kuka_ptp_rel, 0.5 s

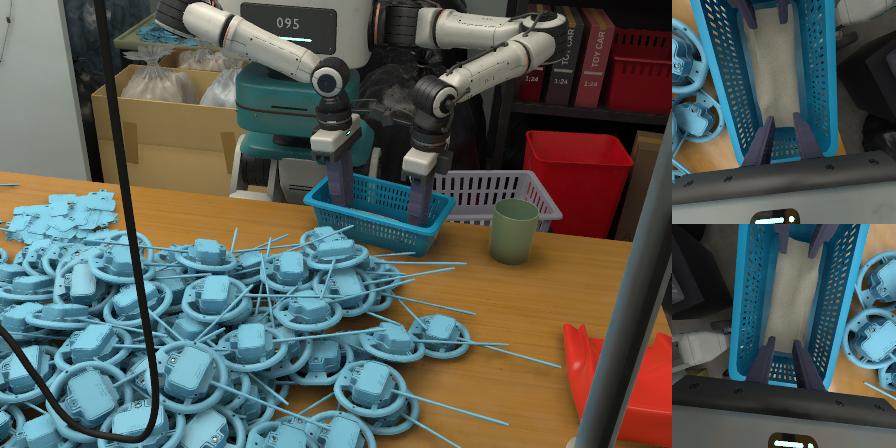R joints 106 -13 -109 81 -69 64 13, 371 163 46, 0 13 -99, 96 -26 -3, 30. L joints 108 64 -115 111 97 -80 -61, 411 313 44, -4 -3 -100, -96 26 3, 32. Torso joints 241. Camera 1611 334 749, -85 -13 -52, -17 99 3

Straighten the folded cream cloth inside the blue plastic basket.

R: PTP_REL {A1 -1.47, A2 0.95, A3 0.42, A4 -3.42, A5 1.26, A6 1.60, A7 -4.30}
L: PTP_REL {A1 -1.06, A2 -3.96, A3 0.88, A4 -4.77, A5 1.80, A6 -0.84, A7 -1.04}
